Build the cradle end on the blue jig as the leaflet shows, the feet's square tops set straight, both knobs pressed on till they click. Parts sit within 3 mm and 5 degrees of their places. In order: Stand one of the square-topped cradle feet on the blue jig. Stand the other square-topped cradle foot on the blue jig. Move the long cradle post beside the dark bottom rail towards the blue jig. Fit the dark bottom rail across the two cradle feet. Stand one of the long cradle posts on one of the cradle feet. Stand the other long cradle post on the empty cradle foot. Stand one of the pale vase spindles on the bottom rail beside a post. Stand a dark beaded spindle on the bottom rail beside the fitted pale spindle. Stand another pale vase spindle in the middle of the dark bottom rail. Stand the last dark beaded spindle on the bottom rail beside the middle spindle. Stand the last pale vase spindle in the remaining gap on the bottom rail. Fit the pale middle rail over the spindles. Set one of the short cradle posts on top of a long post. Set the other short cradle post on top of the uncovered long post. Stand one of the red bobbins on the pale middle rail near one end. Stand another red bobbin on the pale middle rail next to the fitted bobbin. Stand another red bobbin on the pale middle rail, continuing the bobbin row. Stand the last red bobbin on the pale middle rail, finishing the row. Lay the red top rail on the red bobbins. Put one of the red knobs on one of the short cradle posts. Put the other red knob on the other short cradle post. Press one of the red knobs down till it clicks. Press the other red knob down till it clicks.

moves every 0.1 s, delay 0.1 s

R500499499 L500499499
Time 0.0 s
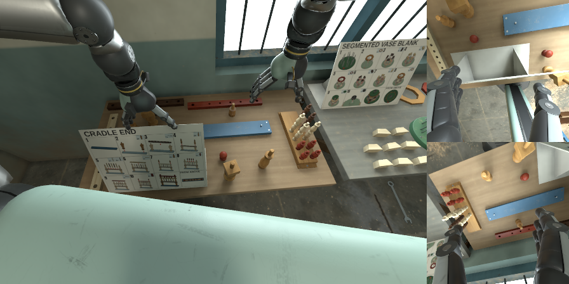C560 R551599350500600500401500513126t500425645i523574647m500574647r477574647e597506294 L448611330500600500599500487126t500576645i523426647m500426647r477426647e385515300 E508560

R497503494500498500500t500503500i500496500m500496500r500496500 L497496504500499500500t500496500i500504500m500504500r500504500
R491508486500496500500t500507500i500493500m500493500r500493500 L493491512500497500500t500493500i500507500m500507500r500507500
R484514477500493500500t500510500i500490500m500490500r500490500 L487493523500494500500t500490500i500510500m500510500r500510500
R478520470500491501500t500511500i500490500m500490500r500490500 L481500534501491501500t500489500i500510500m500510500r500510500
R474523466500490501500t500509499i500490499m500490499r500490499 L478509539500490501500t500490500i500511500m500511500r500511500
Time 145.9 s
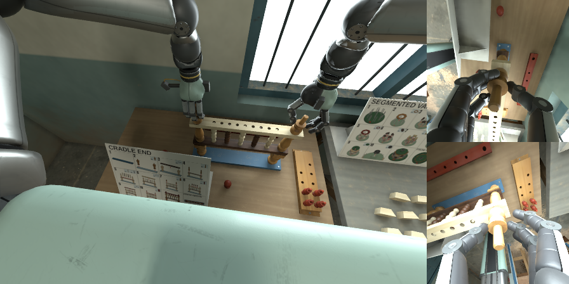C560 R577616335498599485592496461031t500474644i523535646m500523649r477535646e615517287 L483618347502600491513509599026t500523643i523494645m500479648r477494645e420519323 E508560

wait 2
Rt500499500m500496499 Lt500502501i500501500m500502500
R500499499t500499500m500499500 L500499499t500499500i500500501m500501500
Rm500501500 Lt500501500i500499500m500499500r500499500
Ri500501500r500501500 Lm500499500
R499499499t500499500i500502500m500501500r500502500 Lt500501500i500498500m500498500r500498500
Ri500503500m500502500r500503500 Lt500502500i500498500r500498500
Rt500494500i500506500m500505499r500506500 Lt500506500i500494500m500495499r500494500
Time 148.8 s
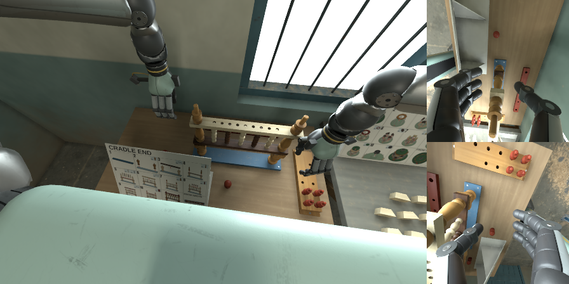C560 R580635306494600493517494402053t500464644i523535646m500535647r477536647e635532268 L458616350501600495513505599058t500539645i523464647m500463646r477463647e402518314 E508560

R516520484500518499500e509518484 L458524504503500501500
R516521486500518498500e510521484 L459523505
R516520487500519498500e509519484 L463521505502499501500e478521491
R516520487499519499500e508516483 L470516503
R516521487499518499500e507518483 L479511501502500500500
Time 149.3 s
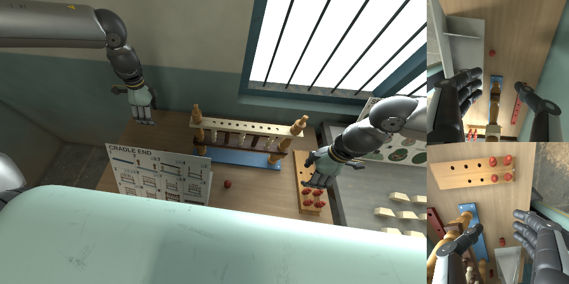C560 R589646298495600495481494402053t500464644i523535646m500535647r477536647e641542259 L436629353500600498513502599058t500539645i523464647m500463646r477463647e388526309 E508560

R517521487500518499500e505517483 L489505501
R517521486500519499500e506516481
R518520486500519499500e504515481
R517520487499519498500e503512483
R515520486499518499500
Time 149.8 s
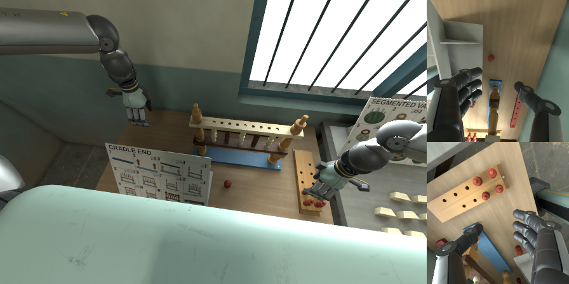C560 R598658292495600495449493414053t500464644i523535646m500535647r477536647e644550248 L432631354500600500513500599058t500539645i523464647m500463646r477463647e384529306 E508560

R514521485499518499500
R513522484499518499500
R511521485499517499500
R508520488500512499500
R505519492500508500500
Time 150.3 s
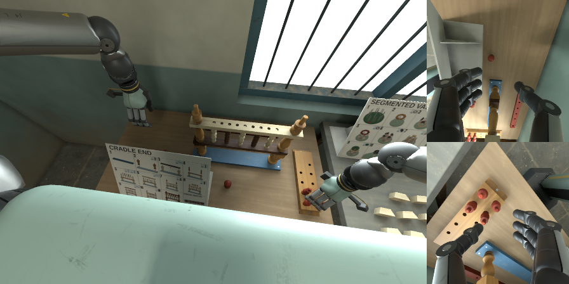C560 R605670284495600495424493436053t500464644i523535646m500535647r477536647e645555240 L432632354500600500513500599058t500539645i523464647m500463646r477463647e385529307 E508560

R502512495500504500500
hold
hold
hold
R500507499t500503501i500497500m500496500r500497500
R500516498t500505500i500495500m500495499r500495500
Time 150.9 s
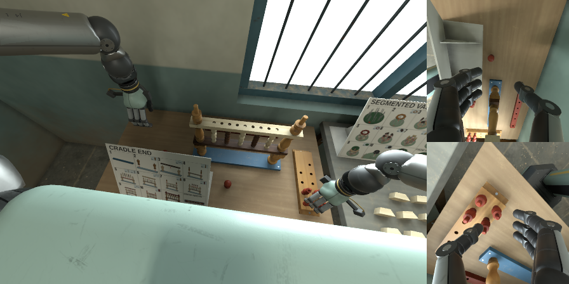C560 R606675283495600495421493439053t500464644i523535646m500535647r477536647e645556240 L432632354500600500513500599058t500539645i523464647m500463646r477463647e385529307 E508560

R500520498m500495499r500495500
R500520499501499500500t500505500i500495500m500495500r500495500e497511509
R499518499t500504500i500495500m500496500r500495500e498512505
R500514499t500504500i500498500m500499500r500498500e498509505
R500508499t500501500m500499500r500499500e498505505
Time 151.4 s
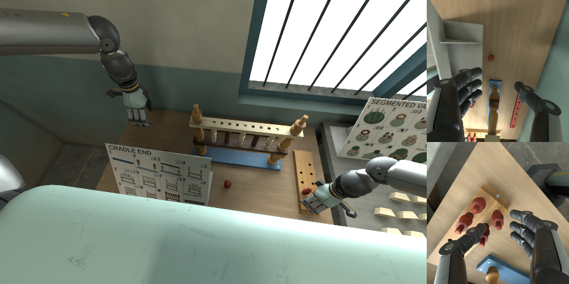C560 R606684282495600495421493439041t500470645i523529647m500529646r477529647e644560244 L432632354500600500513500599058t500539645i523464647m500463646r477463647e385529306 E508560

Rt500502500i500499500m500499500r500499500e499502503
Rt500507498i500496499m500496499r500496499
Rt500501500i500499500m500499500r500499500
Rt500508501i500495501m500496501r500495501
Rt500507501i500494500m500494500r500494500
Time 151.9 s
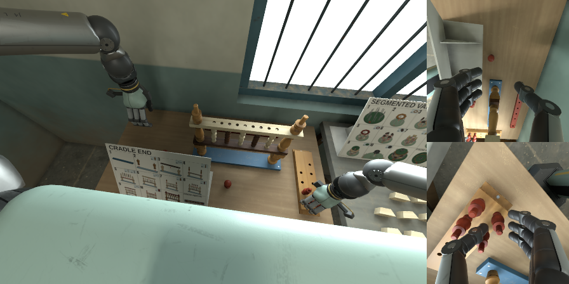C560 R606687282495600496421493439034t500474644i523526646m500526646r477526646e644562245 L432632354500600500513500599058t500539645i523464647m500463646r477463647e385529306 E508560

Ri500493499r500493499
Rt500505500i500492499m500493499r500492499
Ri500493499m500493499r500493499
Ri500493499m500493499r500493499
Ri500493499m500493499r500493499
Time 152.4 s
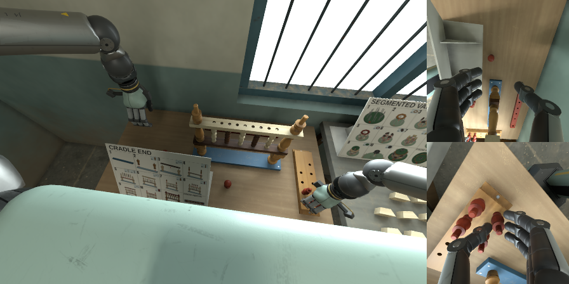C560 R606687282495600496421493439020t500481645i523518646m500519646r477518646e644562245 L432631354500600500513500599058t500539645i523464647m500463646r477463647e385529307 E508560

Rt500503499i500493498m500493498r500493498
Rt500504499i500493498r500493498
Rt500506499i500493498r500493498
Rt500507498i500494498r500494498
Rt500508497i500494498r500494498
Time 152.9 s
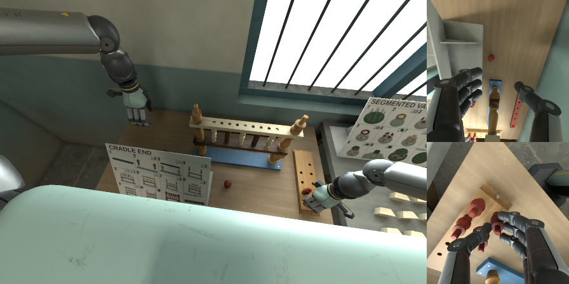C560 R606687282495600496421493439018t500481645i523508644m500516646r477508644e644562245 L432631354500600500513500599058t500539645i523464647m500463646r477463647e385529307 E508560

hold
R499497500
R499487500
R497474501
R488465507
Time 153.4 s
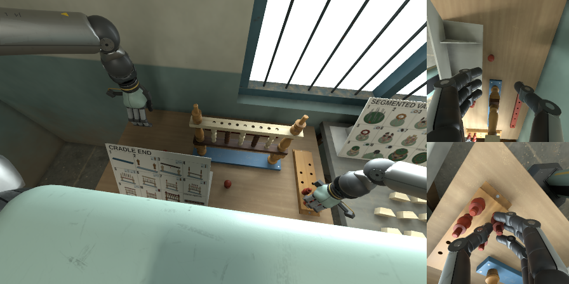C560 R606684282495600496421493439017t500483645i523502642m500518646r477502642e644561243 L432632354500600500513500599058t500539645i523464647m500463646r477463647e385529306 E508560

R478463513
R469464519
R464467522
R462468524
R461468524e487490545
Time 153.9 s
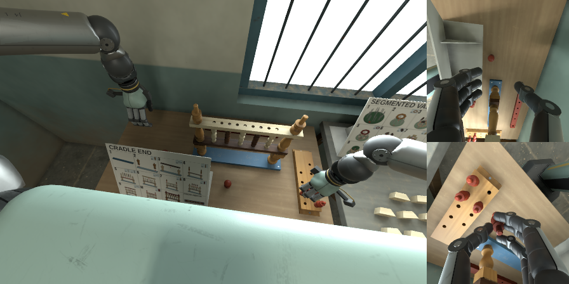C560 R594666291495600496421494439017t500483645i523502642m500518646r477502642e644557249 L432631354500600500513500599058t500539645i523464647m500463646r477463647e385529307 E508560

R461467523e485488545
R462467522
R462468522499501500500
R462468523e474475544
R463469523e472463542 L500499499
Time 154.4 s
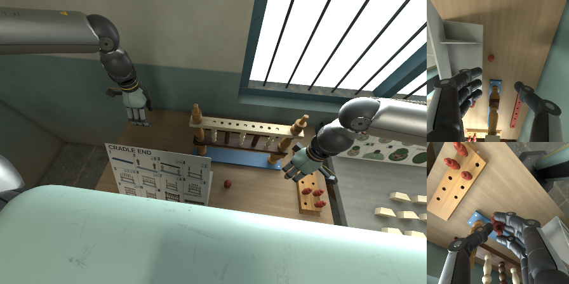C560 R573648304495600496421494439017t500483645i523502642m500518646r477502642e635551272 L432631353500600500513500599058t500539645i523464647m500463646r477463647e385529306 E508560

R462467524e470465538
R462468523e468468533
R463469523e466470529
R463468523e466473525
R463468523e464470521
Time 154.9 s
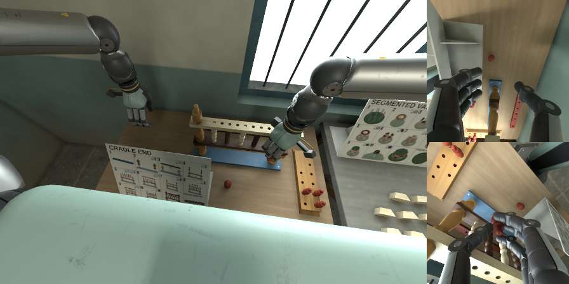C560 R553631317495600496421494440017t500483645i523502642m500518646r477502642e618533291 L432632353500600500513500599058t500539645i523464647m500463646r477463647e385529306 E508560

R463468523e462471519
R463468523e463477517
R463468523e463482515
R463470523e460479512
R460475525e454477511
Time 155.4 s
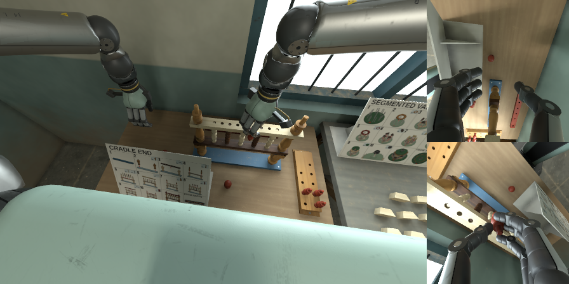C560 R532614330495600495420493440017t500483645i523502642m500518646r477502642e598520301 L432632353500600500513500599058t500539645i523464647m500463646r477463647e385529306 E508560

R459481525e452485512
R462488523e455496512
R467494521e461501510
R480505513
R491513505
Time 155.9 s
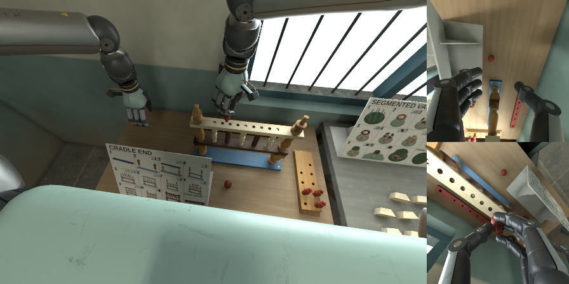C560 R511605343495600495421493440017t500483645i523502642m500518646r477502642e575513306 L432632353500600500513500599058t500539645i523464647m500463646r477463647e385529306 E508560

R499511501
hold
R501499498
hold
hold
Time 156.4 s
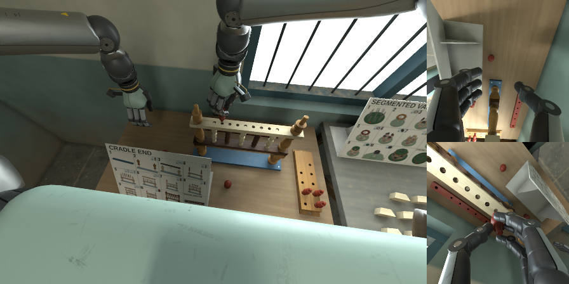C560 R508609345495600496420493440017t500483645i523502642m500518646r477502642e572515308 L432631353500600500513500599058t500539645i523464647m500463646r477463647e385529306 E508560

hold
R502499499
R503499499
hold
hold
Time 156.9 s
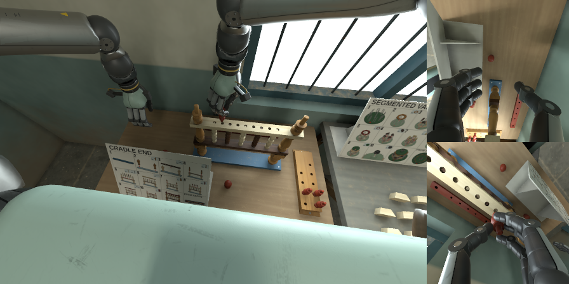C560 R508609345495600496420493440017t500483645i523502642m500518646r477502642e572515308 L432632353500600500513500599058t500539645i523464647m500463646r477463647e385529306 E508560

hold
R503500497499500502500
R504501495499500504500
R505501495499500505500
R506500496499500504500
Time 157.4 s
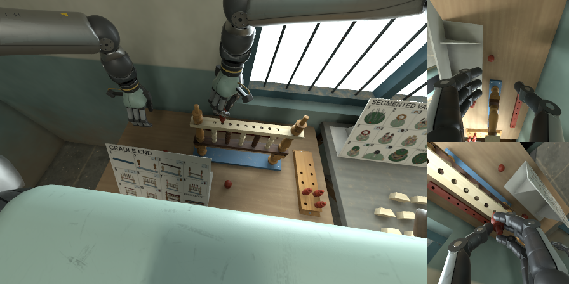C560 R509610344491599495421490440017t500483645i523502642m500518646r477502642e575516308 L432632353500600500513500599058t500539645i523464647m500463646r477463647e385529306 E508560

hold
R501499498500500501500
hold
hold
R501502499500500501500
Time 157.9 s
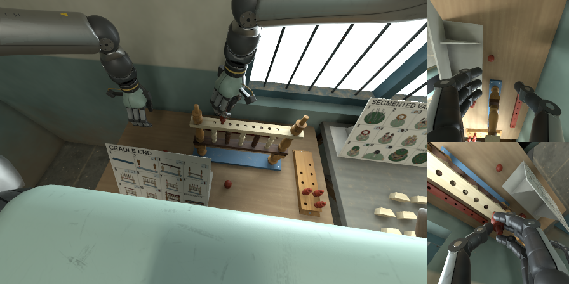C560 R510610344488599494421487440017t500483645i523502642m500518646r477502642e579517307 L432632353500600500513500599058t500539645i523464647m500463646r477463647e385529306 E508560

R501505499
R501507499
R501508498
R500509498
R501510498
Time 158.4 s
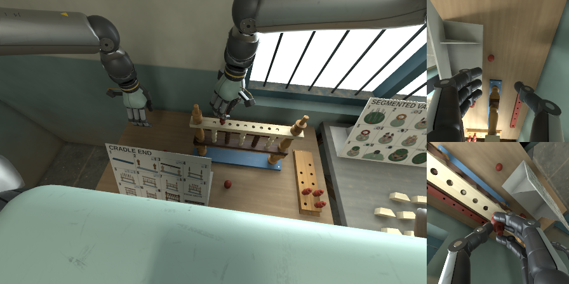C560 R510613344487599494421486440017t500483644i523502642m500518646r477502642e579519308 L432632353500600500513500599058t500539645i523464647m500463646r477463647e385529306 E508560

R501507499
hold
Rt500494503i500499500r500498500
Rt500491504
R501502498t500490504r500499500
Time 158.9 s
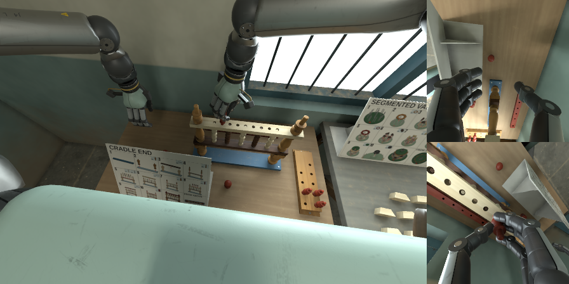C560 R510615344487599494421486440016t500483645i523502642m500516645r477502642e579521309 L432632353500600500513500599058t500539645i523464647m500463646r477463647e385529306 E508560

R501496498
R501490498t500499500
R501491498t500507497
hold
Rt500509497m500498500
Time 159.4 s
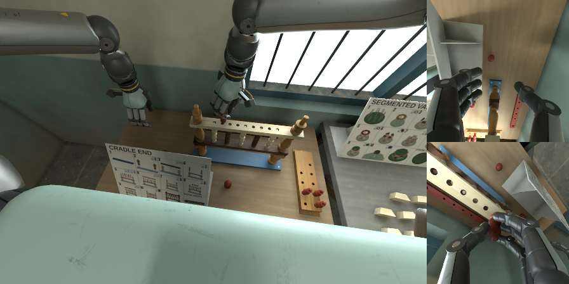C560 R510613344488599494421486440017t500477646i523501642m500512644r477501642e579519308 L432632353500600500513500599058t500539645i523464647m500463646r477463647e385529306 E508560

Rt500511496m500497499
Rt500513495r500499499
R500499499502500500500t500512495
R500498498504500500500r500498499
R500498497504500500500t500508497r500497498
